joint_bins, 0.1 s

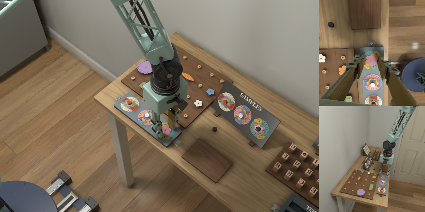R joints 36 50 110 0 19 65, 620 -424 46, 0 0 -100, -98 18 0, 44. Torso joints 207. Base. Camera 75 -903 1185, 43 40 -81, 67 -74 -1

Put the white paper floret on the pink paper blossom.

128 126 128 128 130 128 64 128 128 128 128
